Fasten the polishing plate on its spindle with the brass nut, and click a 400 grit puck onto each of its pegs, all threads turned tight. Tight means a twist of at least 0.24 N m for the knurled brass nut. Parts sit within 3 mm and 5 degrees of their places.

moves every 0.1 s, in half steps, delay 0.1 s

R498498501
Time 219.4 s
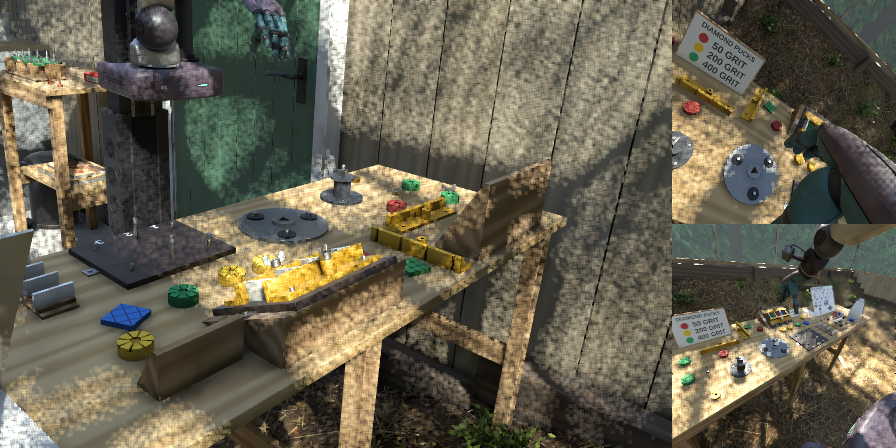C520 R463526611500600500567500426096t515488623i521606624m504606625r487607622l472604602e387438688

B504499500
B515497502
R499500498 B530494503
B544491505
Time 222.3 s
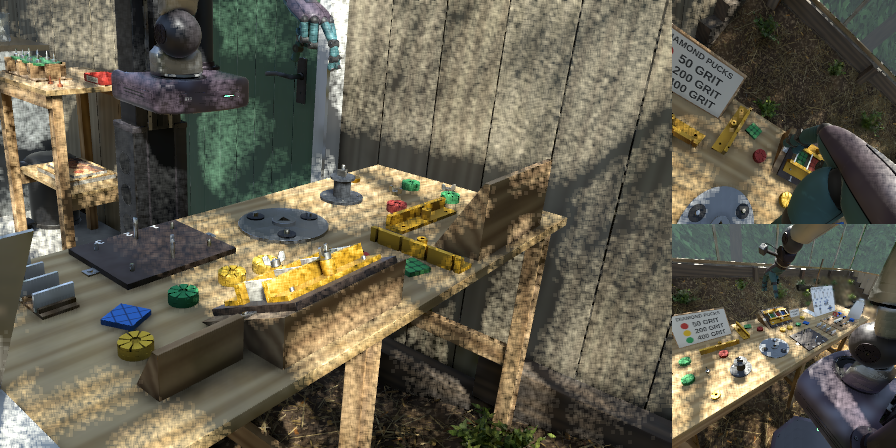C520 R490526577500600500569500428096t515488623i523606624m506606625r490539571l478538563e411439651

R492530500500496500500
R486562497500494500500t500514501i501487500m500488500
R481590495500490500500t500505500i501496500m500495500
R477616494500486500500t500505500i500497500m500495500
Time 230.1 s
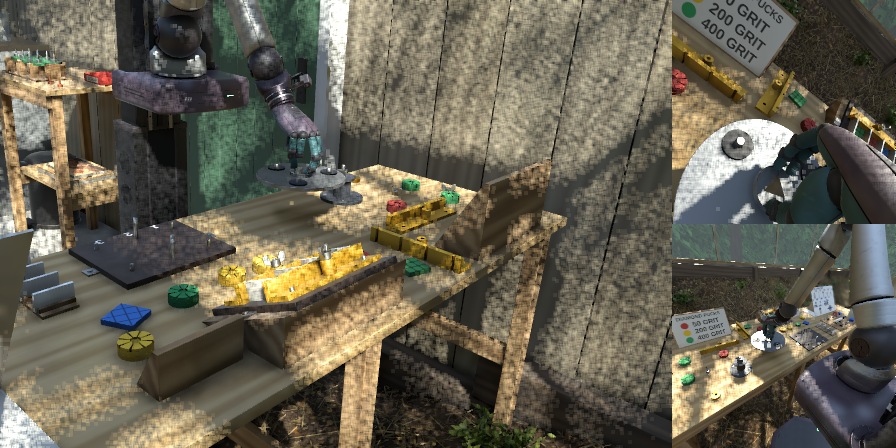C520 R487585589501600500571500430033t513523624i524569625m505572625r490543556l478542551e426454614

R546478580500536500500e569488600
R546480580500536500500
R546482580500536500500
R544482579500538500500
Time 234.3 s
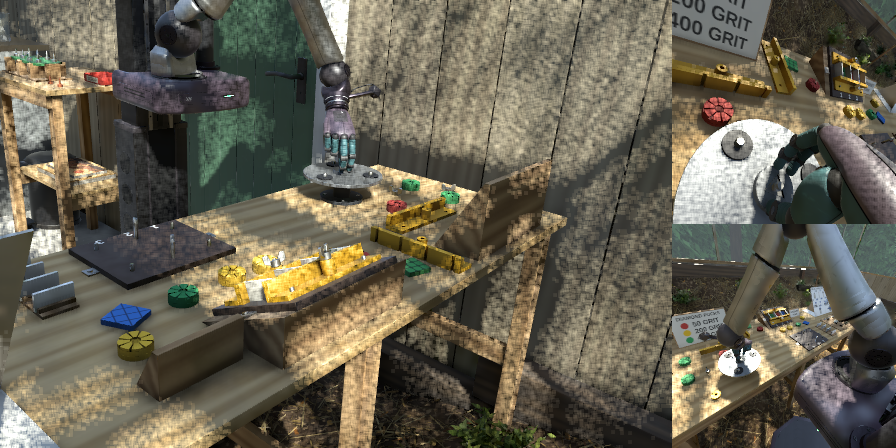C520 R511594627502600500516500401033t513523624i524569625m504572625r490543556l478542551e462465643

hold
R498498500t506539484
Rt504528491i498489497m501487495r500499502l500499501
R498496500t502504499i499506500m501503499r500498506l501499503
R498492500t502486500i500517500m501514500r500499506l501498507
R498476501500498500500t502482500i500519500m502516500r500499507l500499504
R499464506500494500500t501483500i500513500
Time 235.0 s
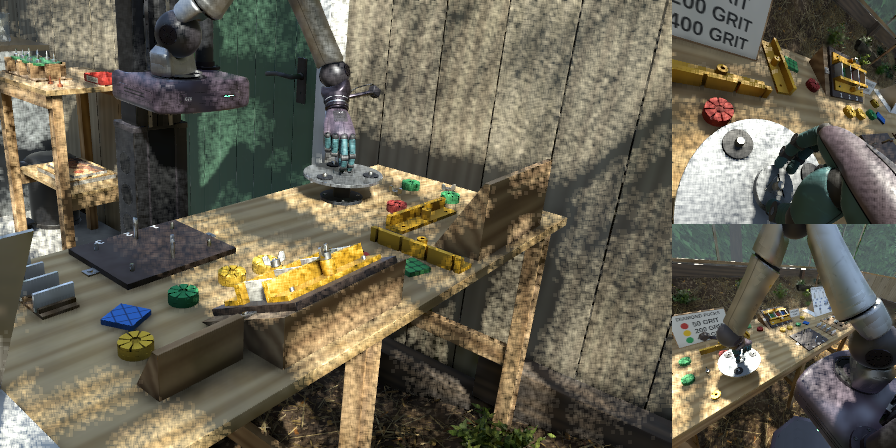C520 R511594627502600500516500401039t514522624i524575625m505576625r490541561l479540555e462465643

R501460521500482500500t500493500m501504500r500499503l500500502
R503468536500470500500
R506480549500458500500r500500501
R510490556498452500500t500501500l500500501
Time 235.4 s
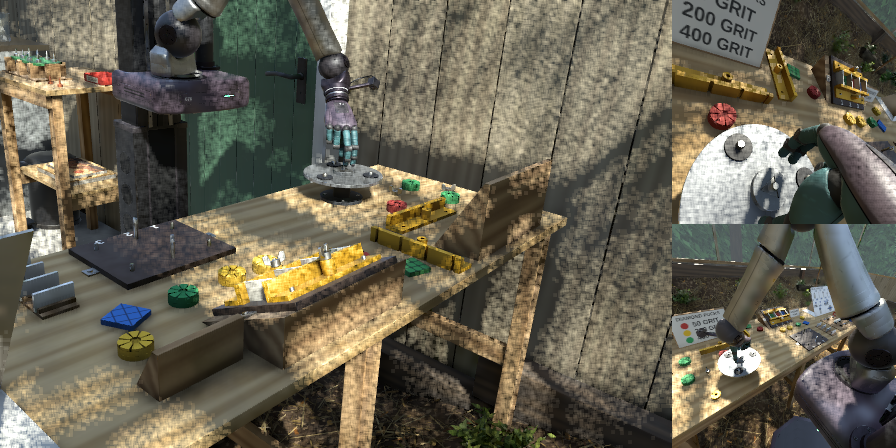C520 R511589629502600500520500402067t515505624i524588625m507588625r490540565l478539558e458461643

R511496561498450501500i500499500
R511498561500448502500
R511500561500448500500l501500501
R509500560500448500500
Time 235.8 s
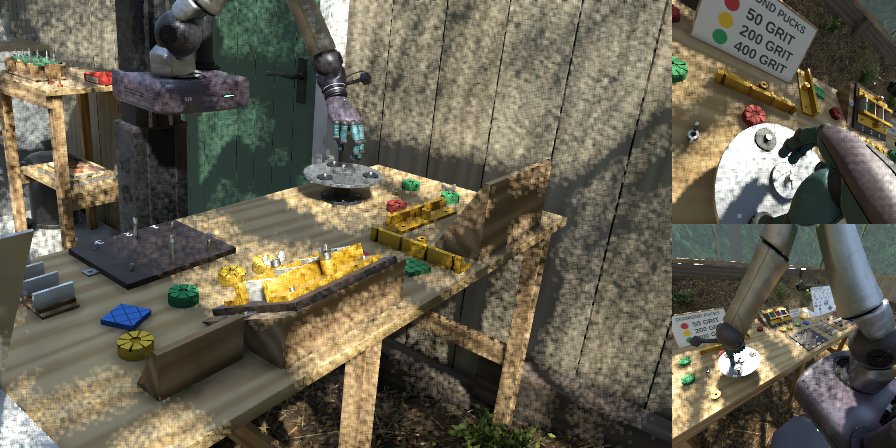C520 R513588638501600500547499412066t515506624i524587625m507588625r490540566l478539559e457459646

R509502560500448500500
R509502560500448500500
R511502561500448500500
R511500561500448500500
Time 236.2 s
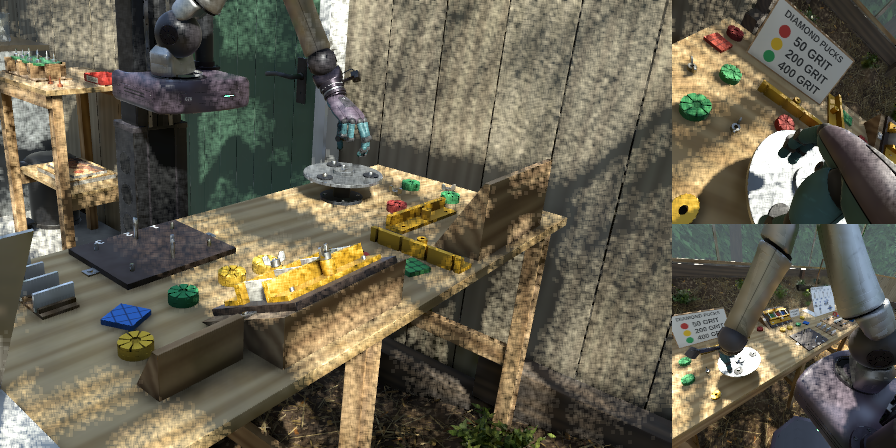C520 R515588648501600500570499429066t515506624i524587625m507588625r490541566l479539560e456459648

R509502560500448500500
R510504558500450500500
R510508556500450500500
R511516554500452500500
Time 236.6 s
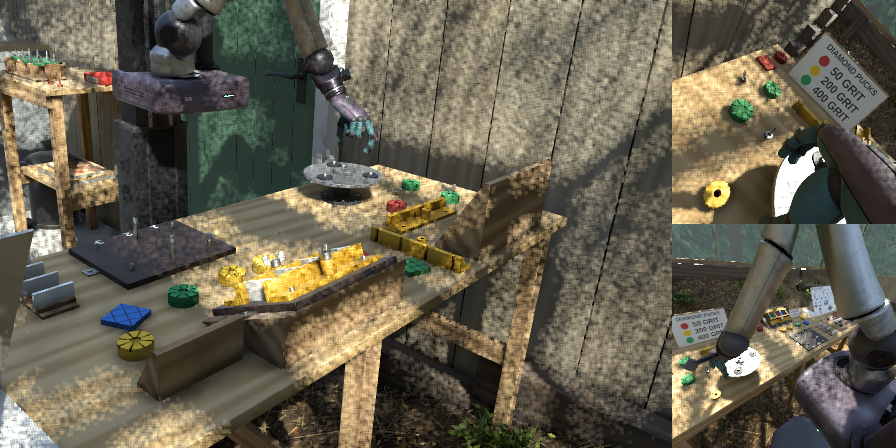C520 R517589656501600500586499448066t515506624i524587625m507588625r490541566l479539560e457459648

R510532550500456500500
R508548543500462500500
R504556532500474500500
R501554519500484500500
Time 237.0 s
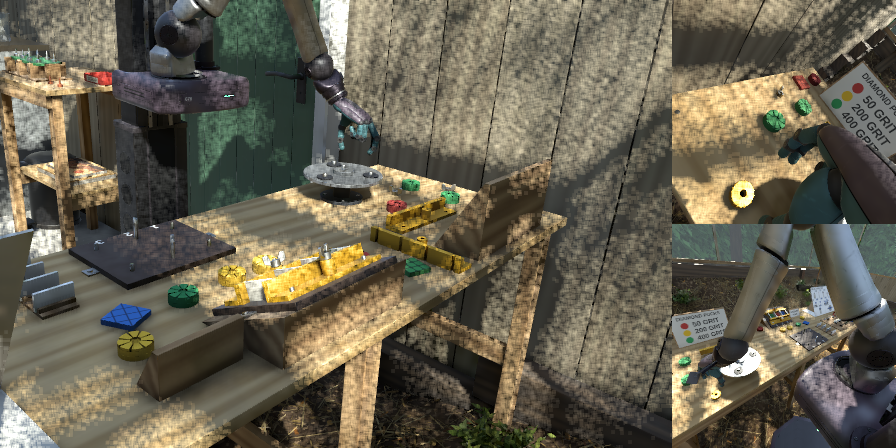C520 R519593665500600500597500474066t515506624i524587625m507588625r490541566l479539560e460462647

R500536508
R497520503
hold
hold
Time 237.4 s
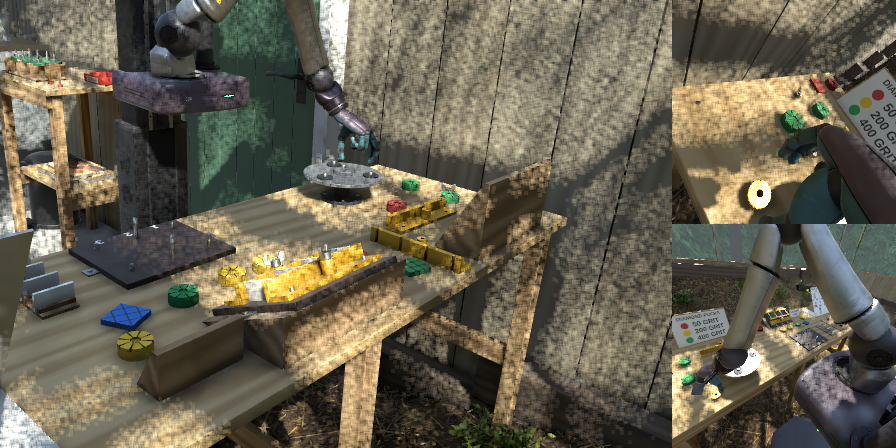C520 R520600668500600500598500481066t515506624i524587625m507588625r490541566l479539560e466468644

hold
hold
R498514500t500506500i500495500m500495500
R499530498
R499550498t500505500i500495500m500495500
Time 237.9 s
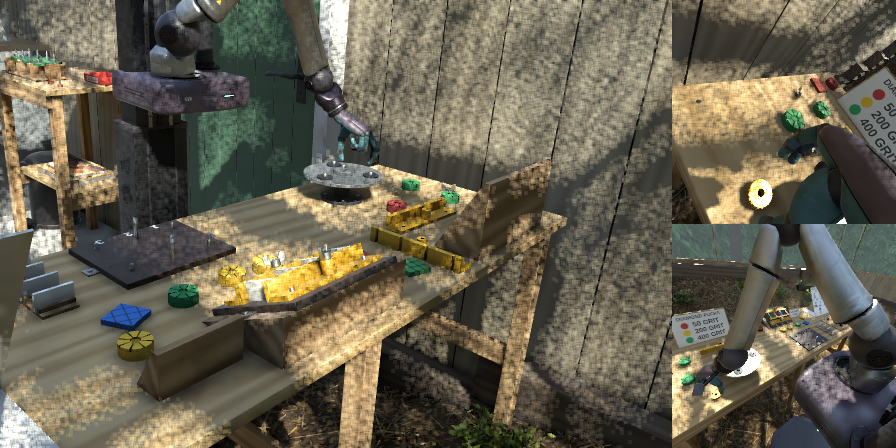C520 R520601668500600500598500481064t515507624i524586625m507587625r490541566l479539560e466469644

R499562498t500504500i500495500m500495500
R498558500t500504500i500495500m500495500
R496548499t500504500i500495500m500495500
R496530499t500504500i500495500m500495500
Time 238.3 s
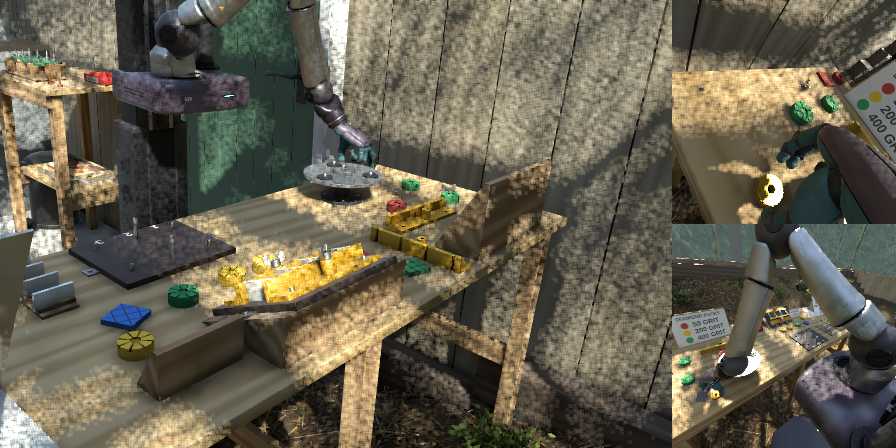C520 R520609667500600500598500481051t515514624i524579625m507580625r490541566l479539560e472477642

Rt500504500i500495500m500495500
Rt500504500i500495500m500495500
Rt500504500i500495500m500495500
Rt500504500i500495500m500495500
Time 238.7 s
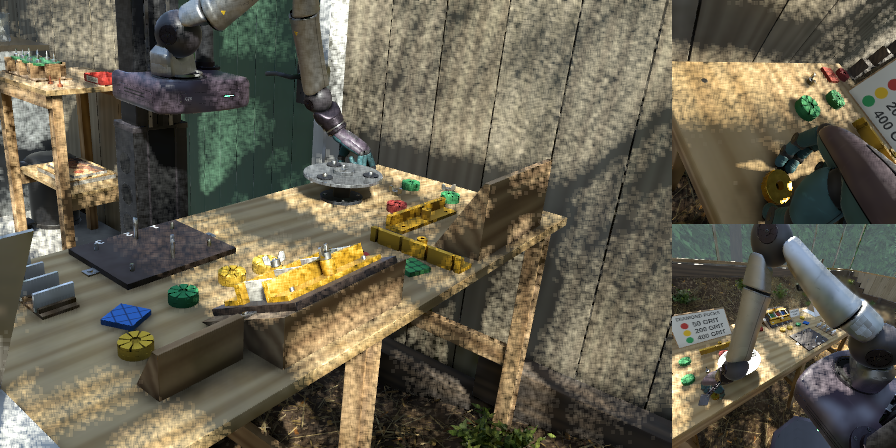C520 R520613667500600500598500481040t515518624i524573626m507574625r490541566l479539560e474480641

Rt500504500i500494500m500495500
Rt500505500i500494500m500495500
Rt500505500i500494500m500495500
Rt500501500i500493500m500499500
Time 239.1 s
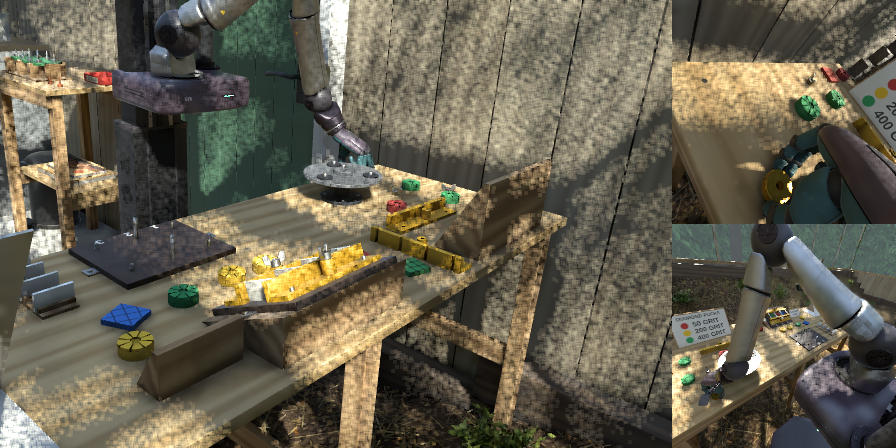C520 R520613667500600500598500481033t515520625i524568626m507568625r490541566l479539560e474480641

Rt501511498i499494498m499495498r500500499l500500499
R496498501t502522494i498490496m499491496r500500497l500500497
R496486501t503531490i498486495m499487494
R496466499r500500497l501500497
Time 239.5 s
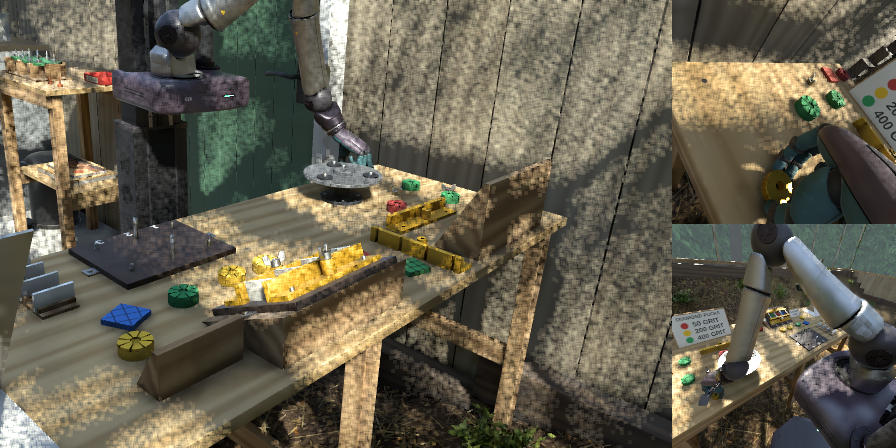C520 R520613667500600500598500481029t515522624i524566625m506566625r490540564l479539558e474480641

R497436495500498500500i498484495m500486495r500500497
R495412488500496500500t502528491l501501498
R490394466500488500500r500500497l500500498
R482392440500478500500
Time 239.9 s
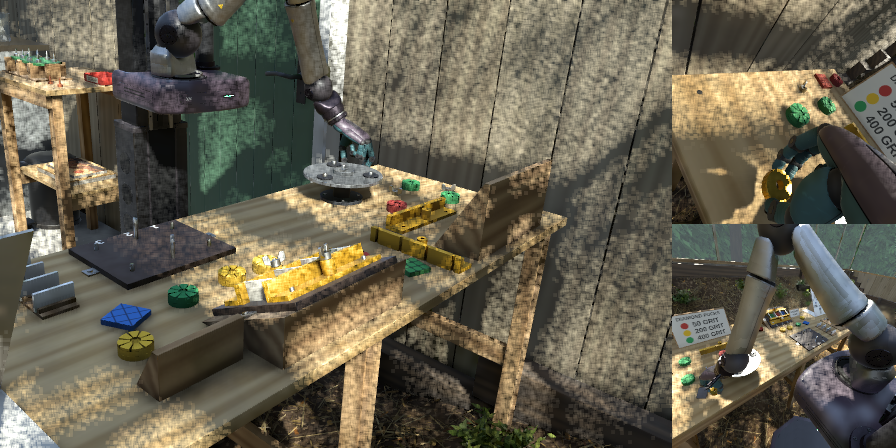C520 R520604666500600500598500482028t515523624i525566626m506566625r490540561l479540555e469473642

R476406409500468500500r500501497l500500498
R470428389500460500500
R468452376500456500500
R465470371500454500500r499501498l500501499
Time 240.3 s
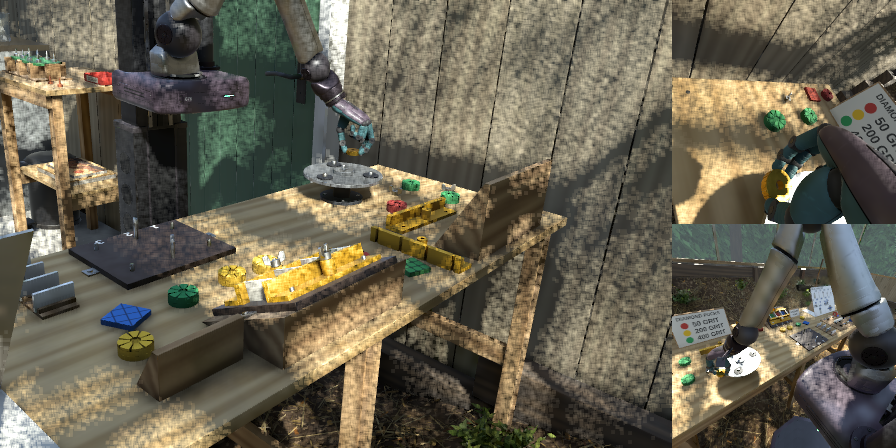C520 R517590653500600500600500499028t515523624i525566626m506566625r490541558l479540553e454461634

R468484376500456500500
R469494387500460500500
R476504409500470500500r500501499l500501499
R481512435500478498500
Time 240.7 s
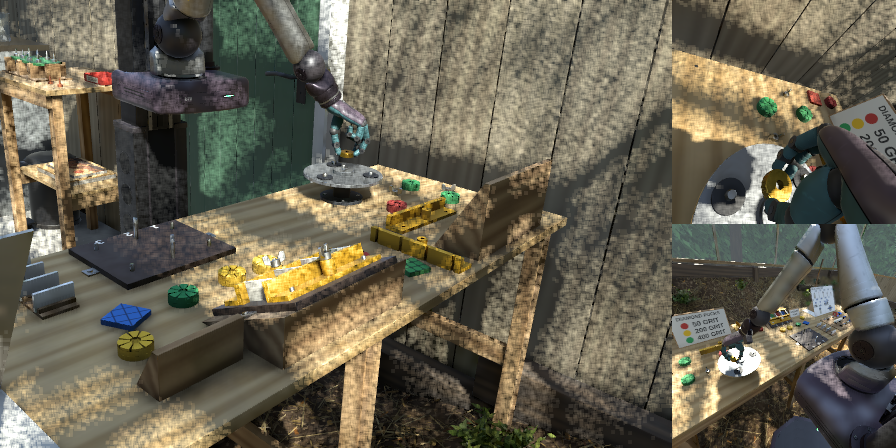C520 R513587636500600500598500520028t515523624i525566626m506566625r490542557l478541552e439463612

R489512462
R494508482
hold
hold
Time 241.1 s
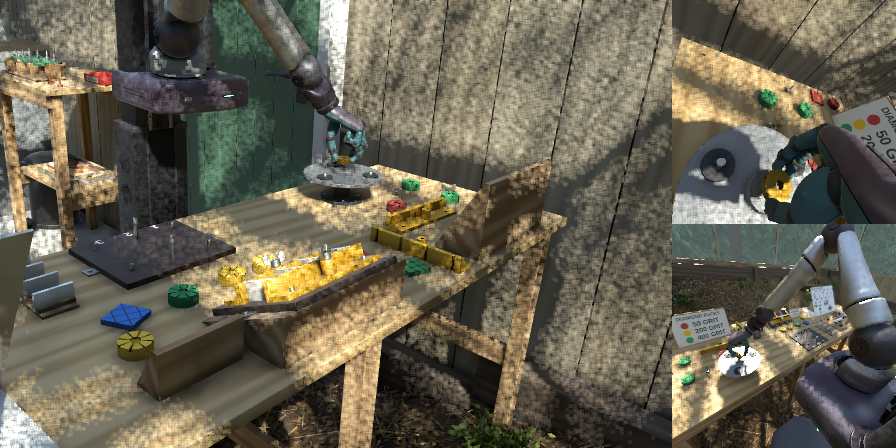C520 R511589628501600500596499529028t515523624i525566626m506566625r490543556l478542551e433468601

hold
R498504500
R498510500
R498514500
R498514500
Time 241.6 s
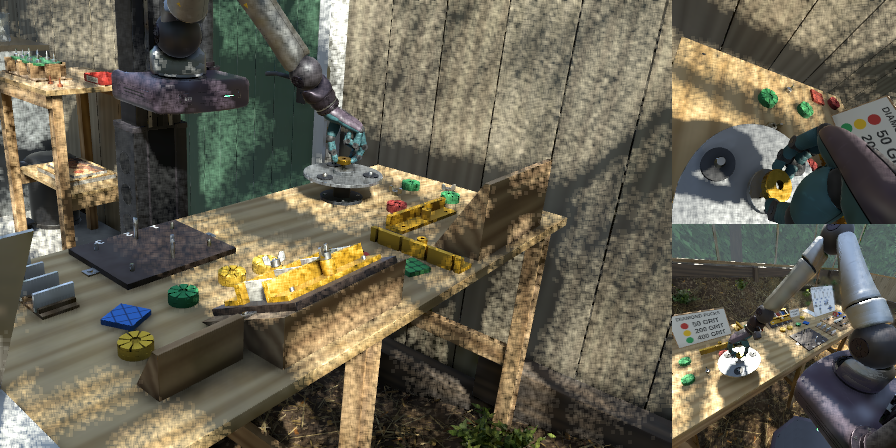C520 R511590628501600500596499529028t515523624i525566626m506566625r490543556l478542551e433469601

R498510500
hold
hold
hold
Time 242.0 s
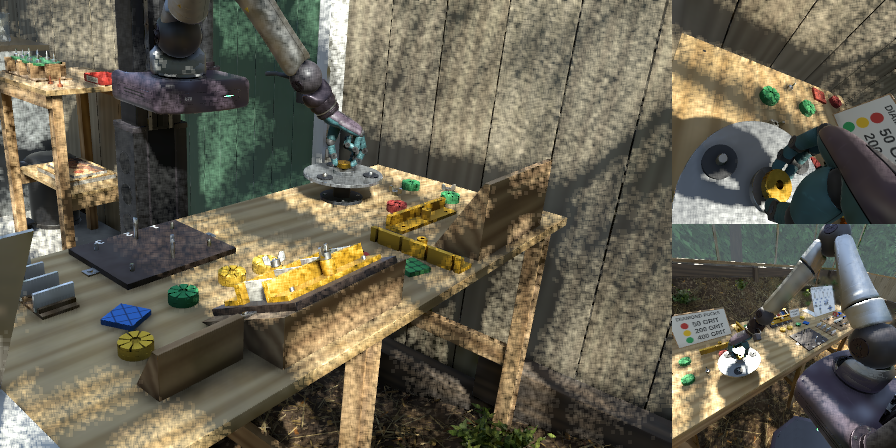C520 R511592628501600500596499529028t515523624i525566626m506566625r490543556l478542551e434470600

hold
R498500500
R498502500500506500500
R498504500500536500500
R498504500500572502500e555458582
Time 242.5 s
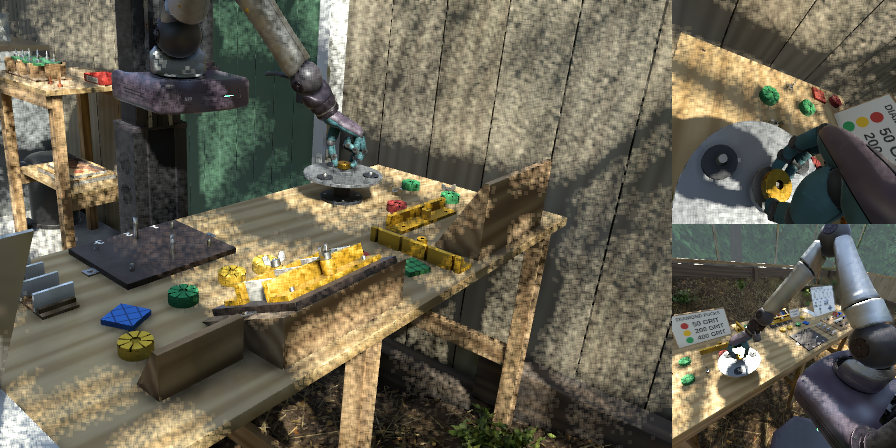C520 R511593628501600500596499527028t515523624i525566626m506566625r490543556l478542551e434471600

R498502500500600502500
R497502497500614502500
R495502497500620500500
R495502497498622500500
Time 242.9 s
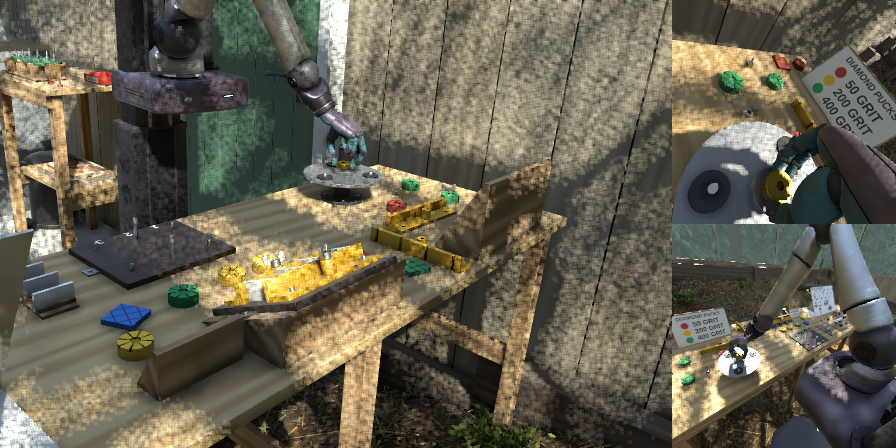C520 R511593628500600501598500478028t514522624i525565625m506565625r490543556l478542551e443464614

R495502497498624500500t505530491i497485495r500501500
R495500497498618501500
R494502499498588501500
R494502500
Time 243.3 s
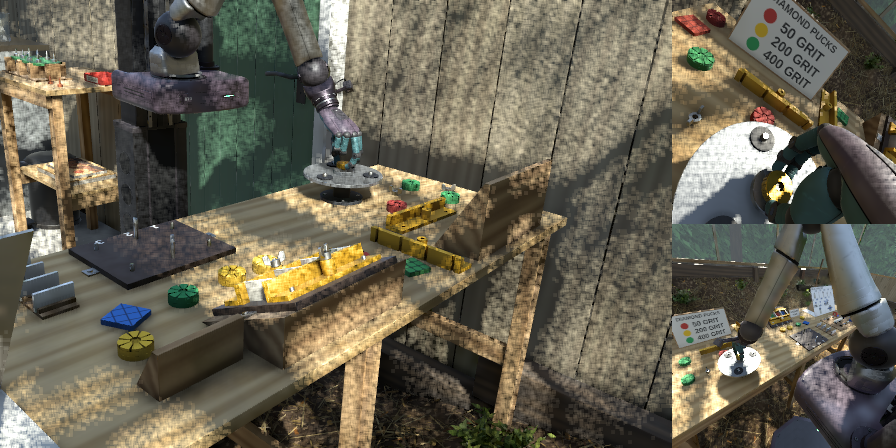C520 R511593627501600500565500424028t514522624i524564625m506564625r490543556l478542551e454461633

hold
hold
hold
hold
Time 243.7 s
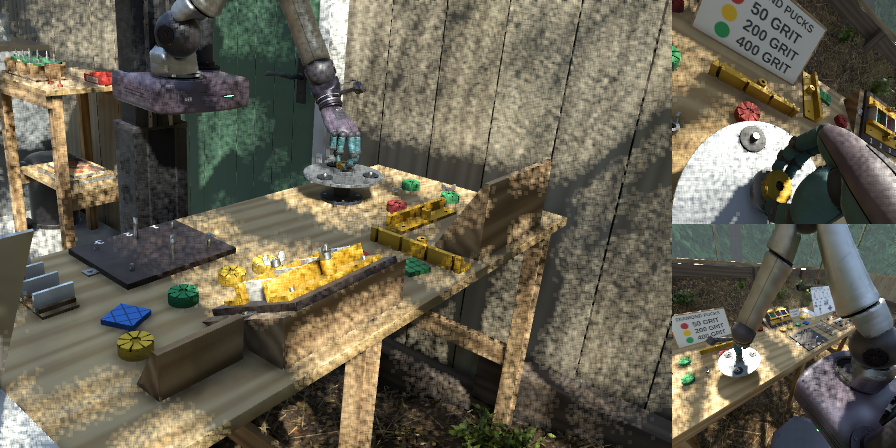C520 R511593627500600500553499415028t514522624i524564625m506565625r490543556l478542551e457462637

Rt504523494i497489497m500491497
R496500499t501508499i499496499m500497499
R497502497t500499500i500501500m500501500
R501502496t499497500i501503500m500503500
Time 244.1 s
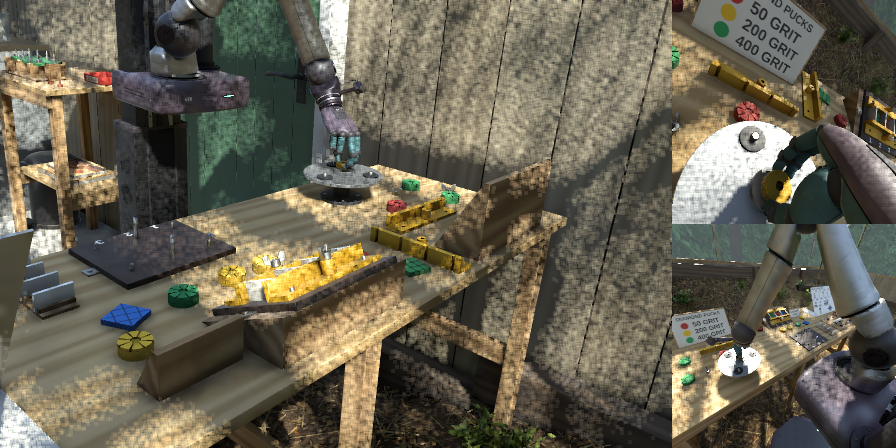C520 R511593627500600499553499415029t515521624i524565626m507565625r490543556l478542551e457462638

R520502495t500496500i500505500m500505500
R537500493t500489500i500515500m500515500r500498503l501498502
R544498482t501490500i500512500m500513500r500499503l501497503
R538498471t501494499i499508500m500508500r500498506l500499504
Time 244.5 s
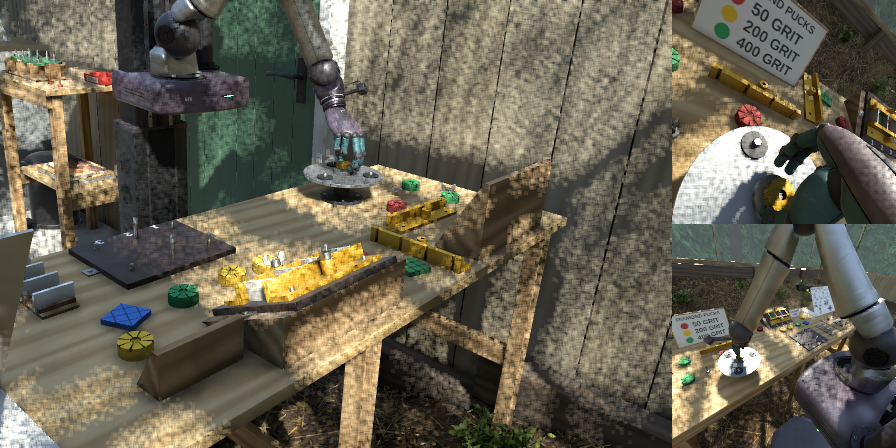C520 R514593626500600500553500415050t514511625i524576626m507576625r490542558l479540552e458463637

R526498461t501498499l500499503
R513498458t500502500
R499498456t499506500r500500502l500500502
R484498459t495509500r500500502l500500502
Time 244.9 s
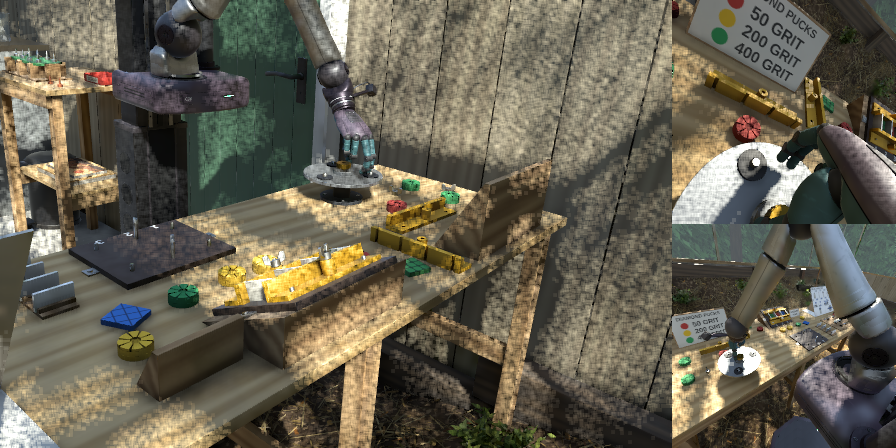C520 R519593622500600500553500415063t519503624i523580626m507580625r490541562l478539556e459464635

R470498465500500500500t491512500r500500502
R459500475t489511500r500500502l501500502
R452500488t486512500
R451500498t482512500
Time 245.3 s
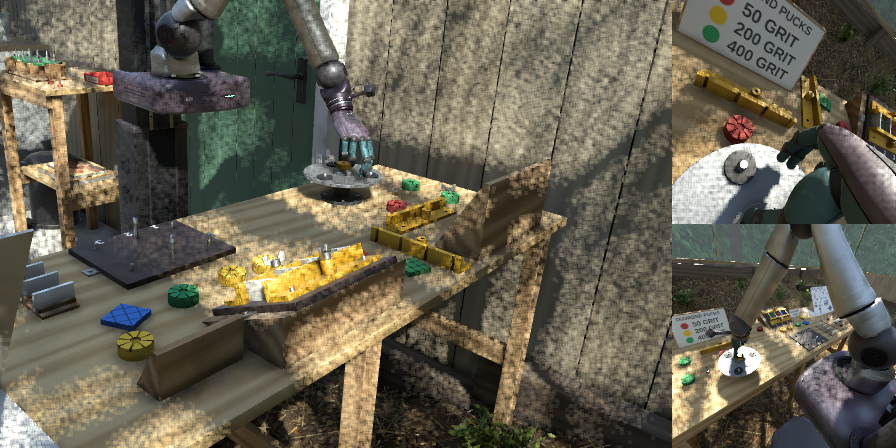C520 R517593619501600501552500415060t532506624i523580626m507580625r490541565l478539558e458464634

R456500511t477510501l500500501
R464500520t472507501
R478500523t469507500
R492502523t468507499
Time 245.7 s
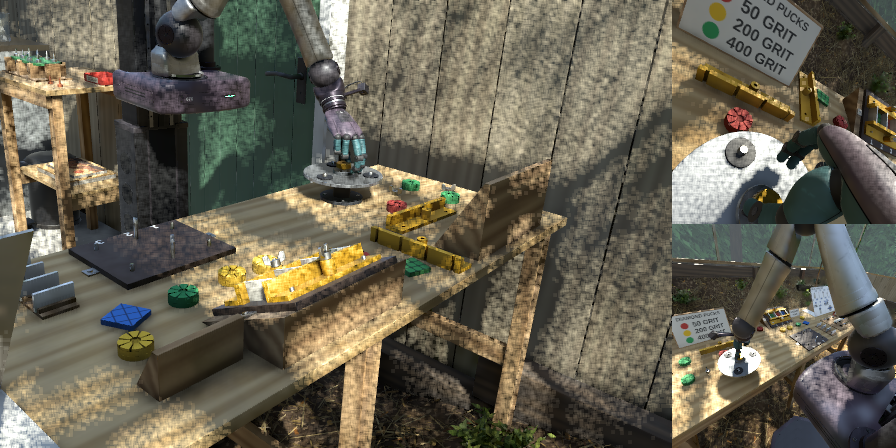C520 R513593621501600501552500414053t536512623i523580626m507580625r490541566l479539559e456462635

R513502516t474512498
R532500512t485513497
R538500506t495508498
R537498493t501508499
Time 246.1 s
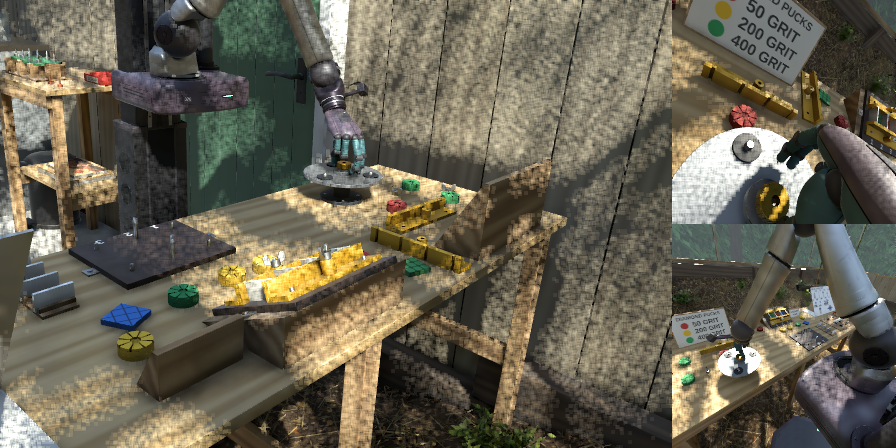C520 R514593623500600500552500415052t494514621i523580626m507580625r490541566l479539560e457463636

R531496477t509508502
R523496467t516511503
R511496464t522514504
R500500469t527515505
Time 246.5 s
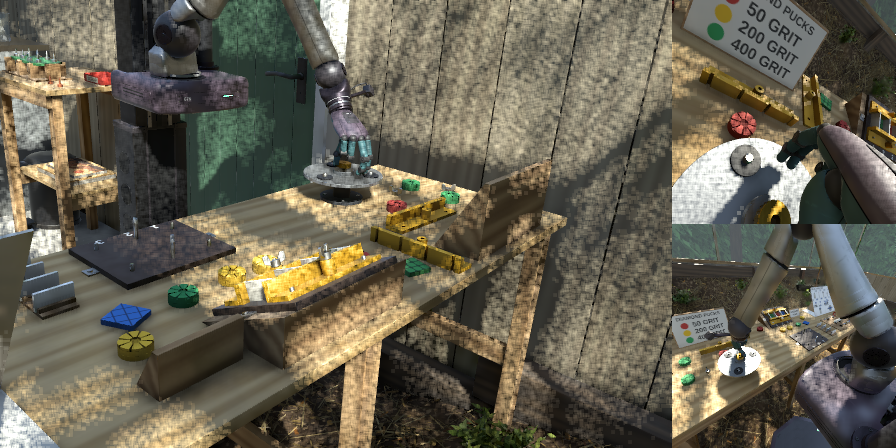C520 R517593620500600500553500415053t488513619i523580626m507580625r490541566l479539560e458464635

R480502481t524504504
R464500489t518497502
R459500500t514494502
R460500512t510490501
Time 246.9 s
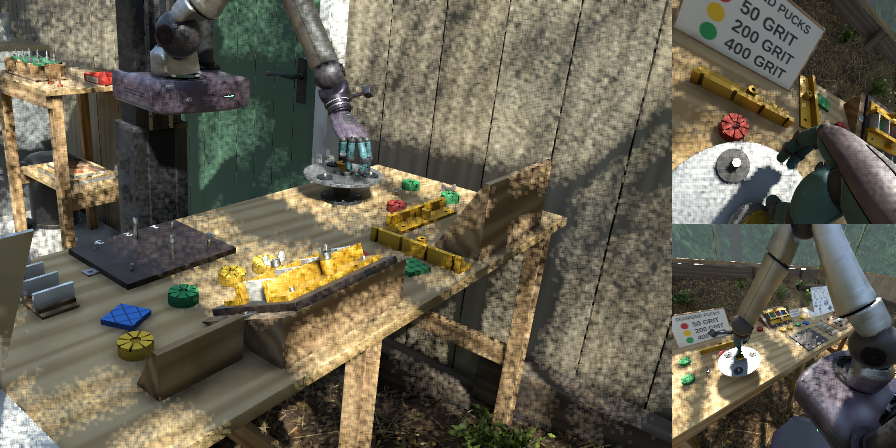C520 R515593616500600500553500415039t519527623i523580626m507580625r490541566l479539560e457464633

R468502527t505486502
R479502540t501481502
R493502550t499475502
R507504553t499469502
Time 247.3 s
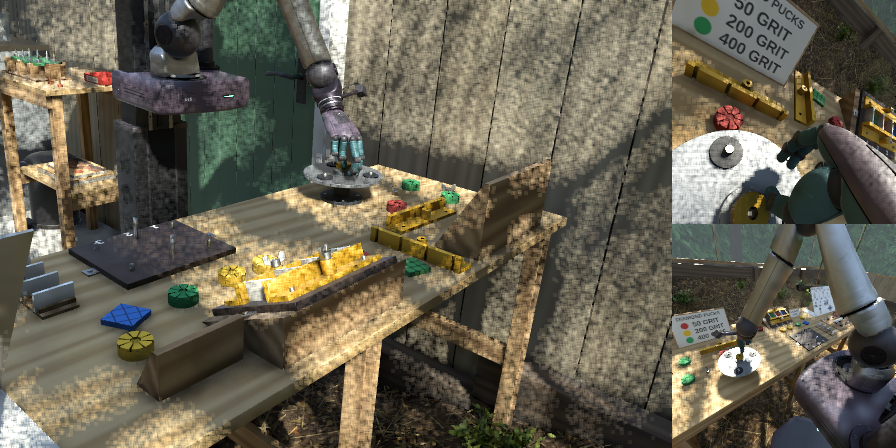C520 R512593617500600499552499415033t521533622i523580626m507580625r490541566l479539560e456462634

R522504551t503464501
R533506541t508462501
R544502522t517473499
R537502493t506498500
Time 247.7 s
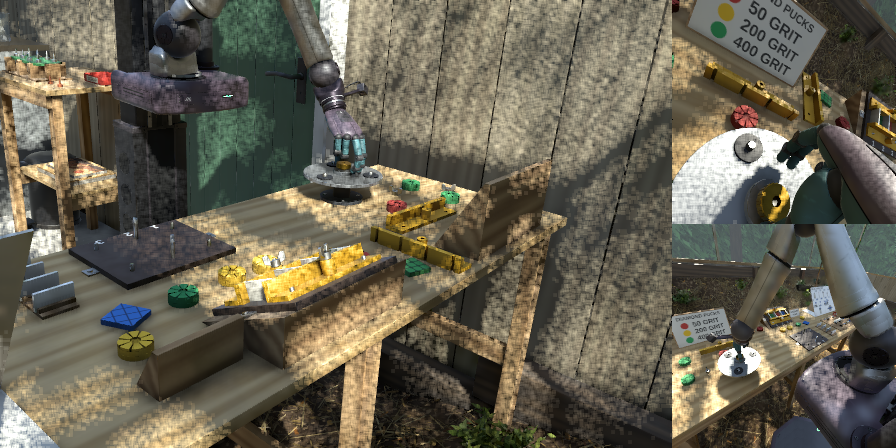C520 R514593624500600500553500415068t517497624i523580626m507580625r490541566l479539560e457463636

R525498475t497515501
R511498466t495519502
R497498464t496514501
R485498461t495513500
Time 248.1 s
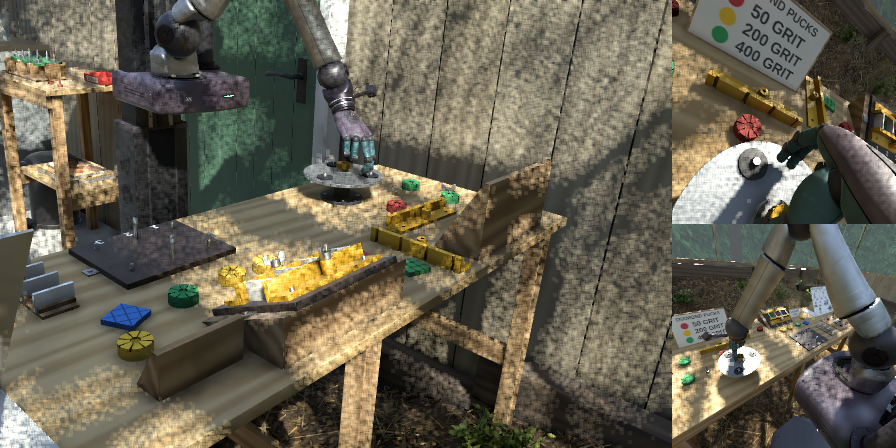C520 R519594622500600500553500415063t520502624i523580626m507580625r490541566l479539560e459465635

R472498464t491514500
R459500473t489512499
R452500486t483511499
R450502504t480503499
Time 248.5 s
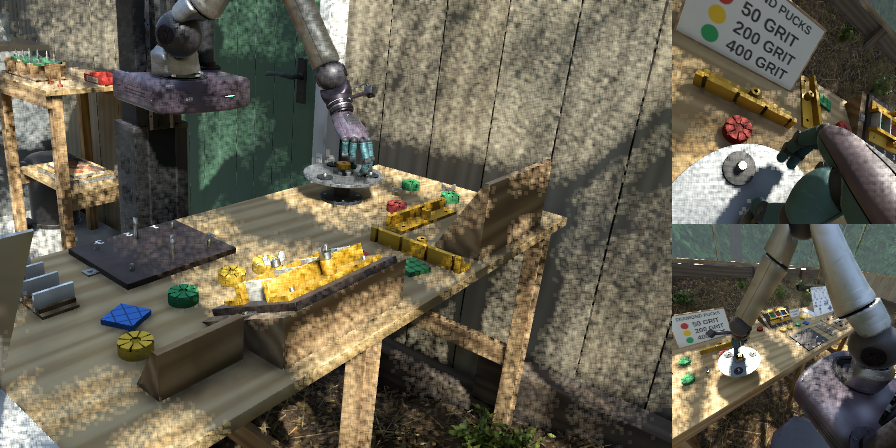C520 R517593617501600500552500414044t527521624i523580626m507580625r490541566l479539560e458464633

R461502525t483494500
R478502538t491491500
R496500540t496491501
R509500537t501491501e511506507
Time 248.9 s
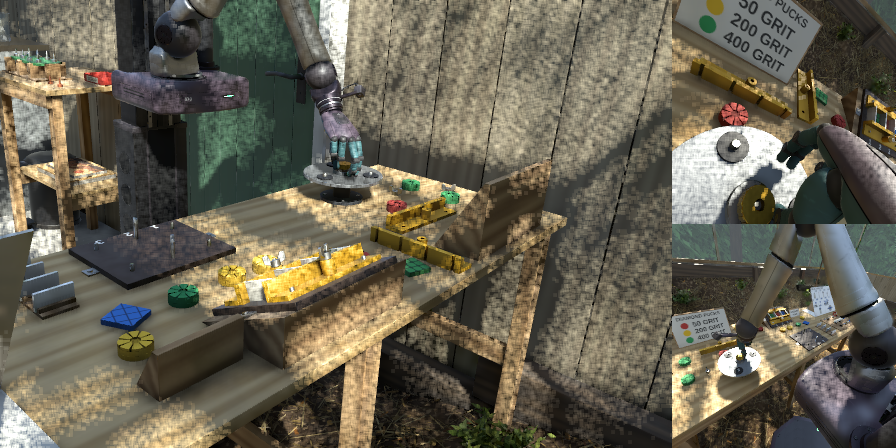C520 R511594619500600500552500415044t506521623i523580626m507580625r490541566l479539560e456463634

R522498528t505493501
R532498519t508494501
R536498503t512498501
R537498491t514503502
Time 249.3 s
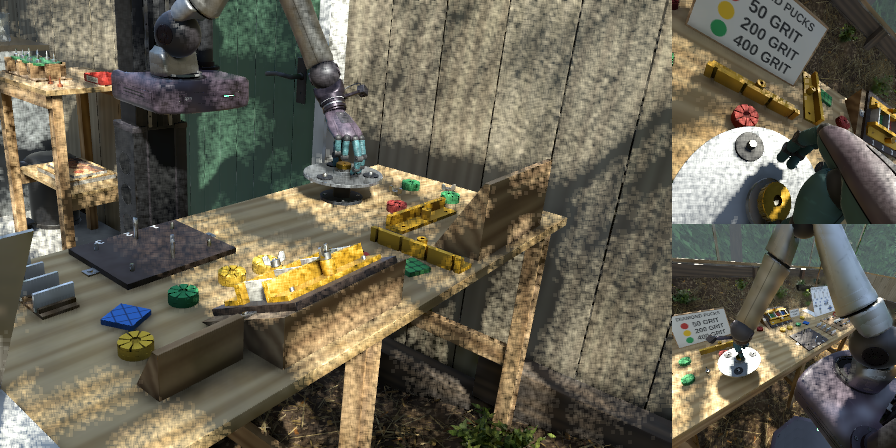C520 R514594624500600500553500415059t504506623i523580626m507580625r490541566l479539560e458464635

R529498474t514509501
R518498463t509513501
R501498457t504514500
R486496459t499514500
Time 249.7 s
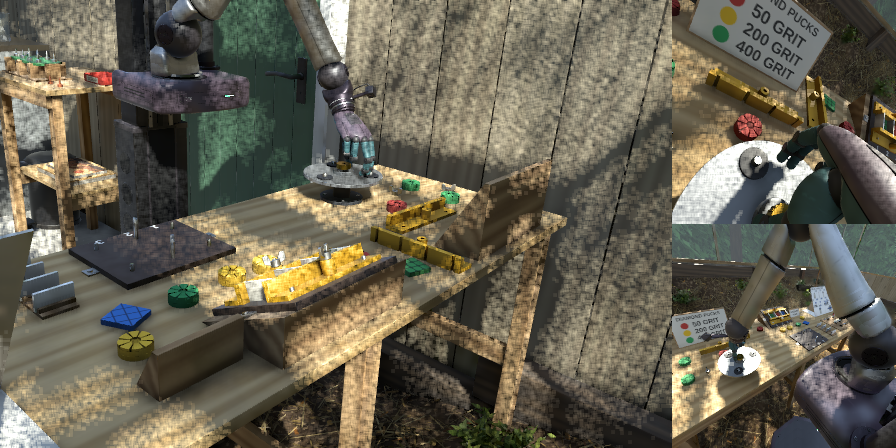C520 R519594622500600500553500415060t521505624i523580626m507580625r490541566l479539560e459465634

R471498468t495511499
R463498476t493508500
R465498485t491502500
Rt488495501
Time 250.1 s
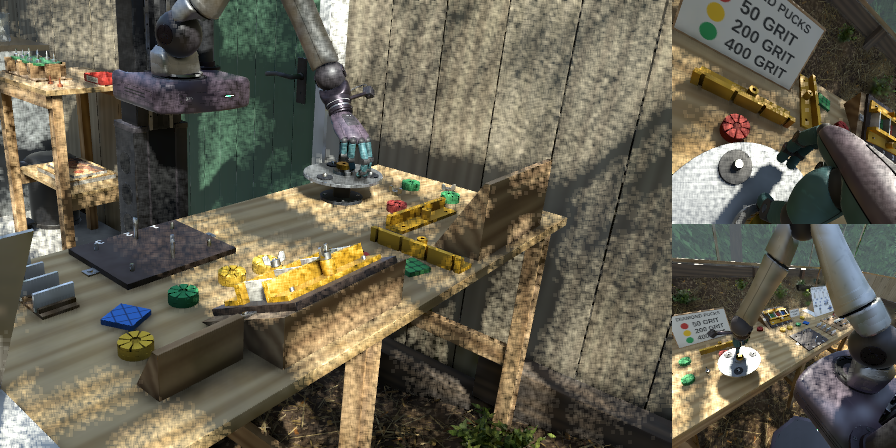C520 R517594617500600500552500415042t525523623i523580626m507580625r490541566l479539560e458464632

Rt487491501
Rt489488501
Rt493487500
Rt497487500
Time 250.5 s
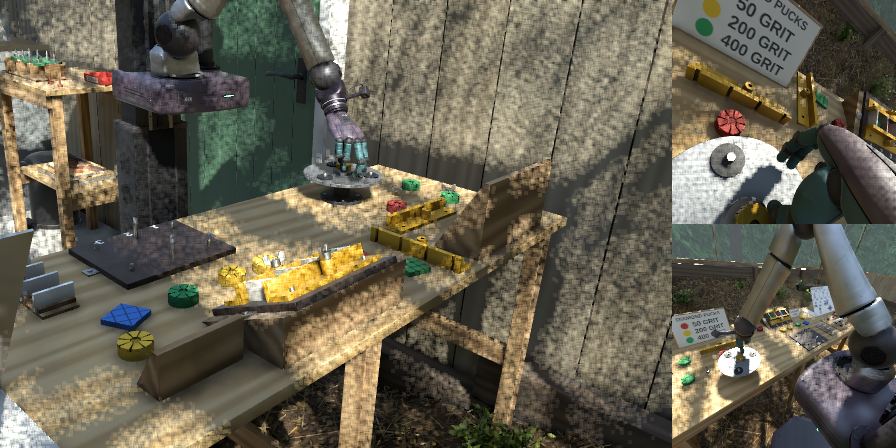C520 R514594616500600500553500415044t511521624i523580626m507580625r490541566l479539560e457464632

Rt500488500
Rt503489500
Rt504490500
Rt506491501
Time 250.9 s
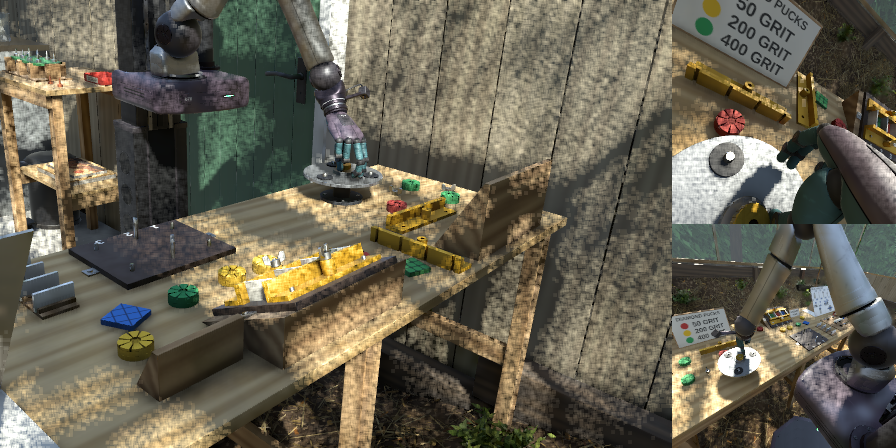C520 R514594615500600500553500415051t508515623i523580626m507580625r490541566l479539560e457464632

Rt507491501
Rt509492501
Rt510492501
Rt510493501
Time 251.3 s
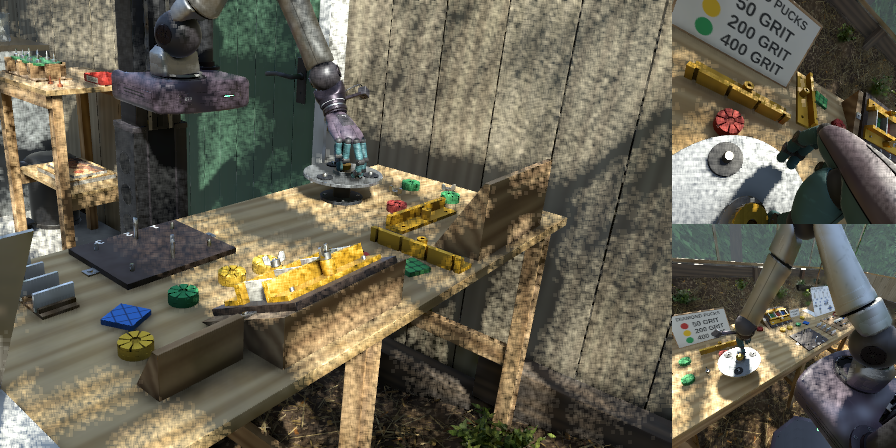C520 R514594615500600500553500415052t509513624i523580626m507580625r490541566l479539560e456464631

R495500511t511493500
R485498519t512493500
R480498530t512493500
R481498541t512491500
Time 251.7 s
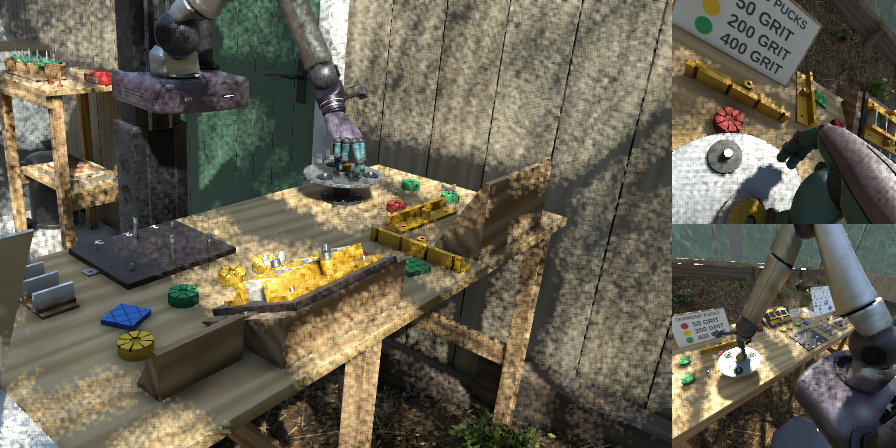C520 R513594615500600500553500415051t512514624i523580626m507580625r490541566l479539560e456463632

R493498546
R507498545t512493500
R522498536t512499500
R529498522t507504500
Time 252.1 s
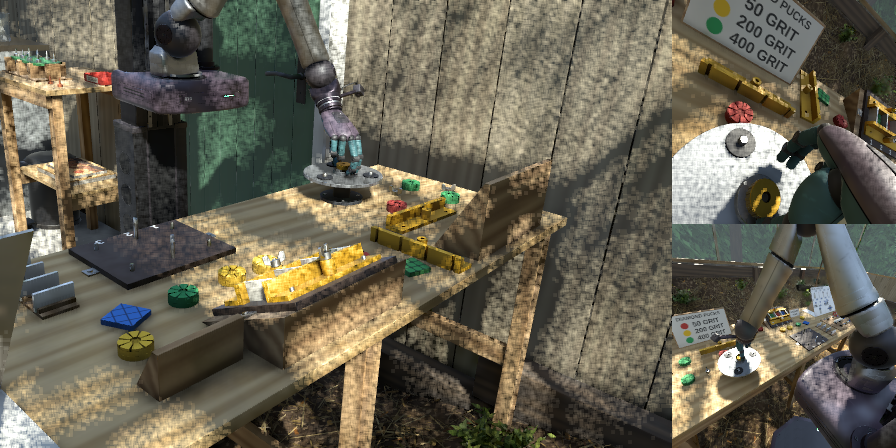C520 R511594622500600500554500416062t520504624i523580626m507580625r490541566l479539560e456463634

R533498508t502505500
R533498494t495506501
R527498482t492506501
R520498472t492505500
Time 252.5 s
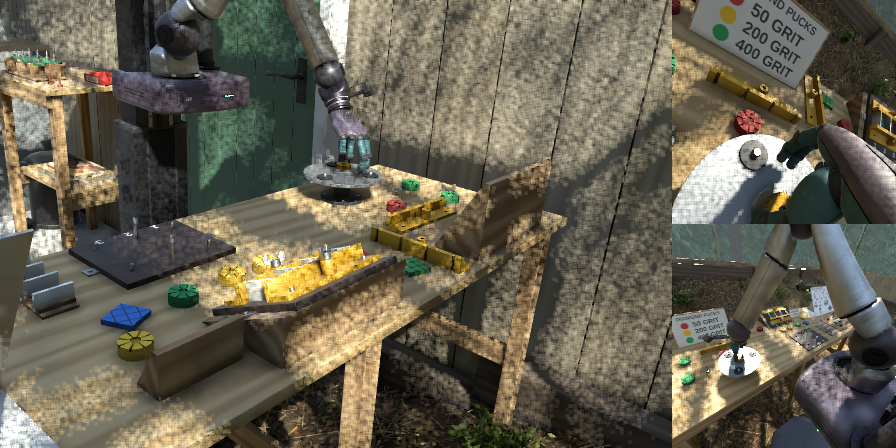C520 R516594624500600500553500415057t523508624i523580626m507580625r490541566l479539560e459464635

R506498462t492507500
R492498459t492508499
R475498461t490508499
R463498468t487509499
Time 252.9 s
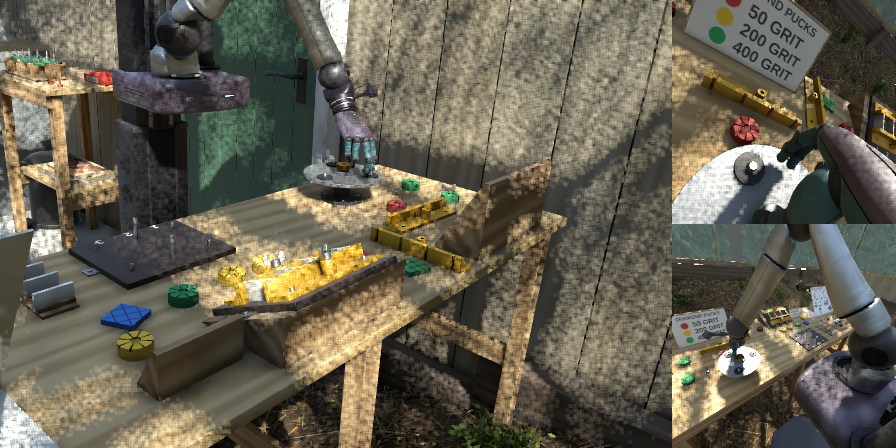C520 R519594620500600501553500415056t524509625i523580626m507580625r490541566l479539560e459465633

R454500480t485508499
R449500497t483500499
R458502520t487493500
R473502532t492491500
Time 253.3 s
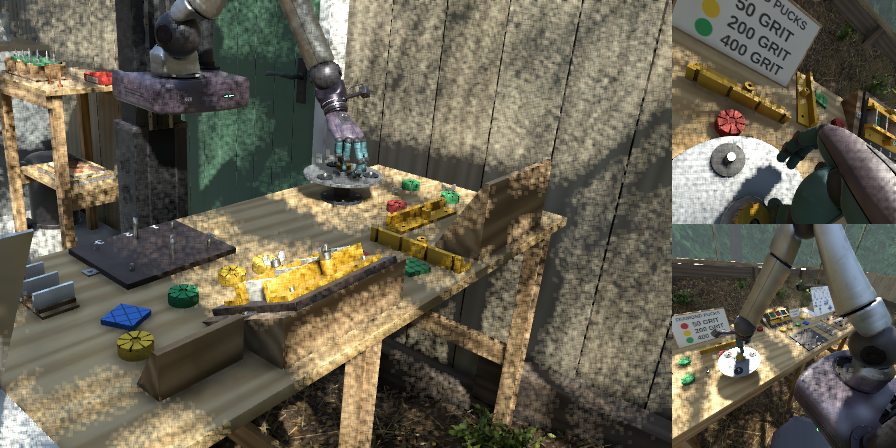C520 R513594616500600500552500415043t511522623i523580626m507580625r490541566l479539560e456463632

R490500539t498492500
R503500538t505495501
R515498531t509496501
R527498523t511498502
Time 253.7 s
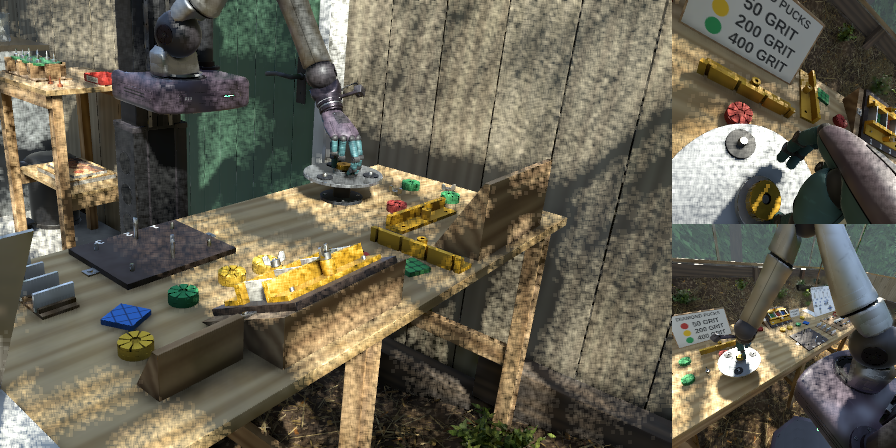C520 R511594621500600500553500415051t505514623i523580626m507580625r490541566l479539560e457463634

R534498511t513500501
R538498495t513504501
R534498480t510508501
R523498467t506510500
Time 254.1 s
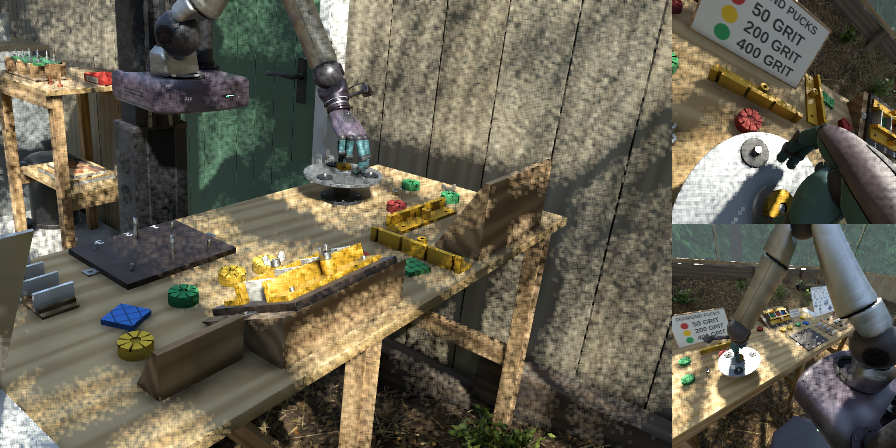C520 R516594624500600500553500415060t517505624i523580626m507580625r490541566l479539560e459464635

R508498461t502511500
R492498459t498509499
R476498463t495508499
R464498470
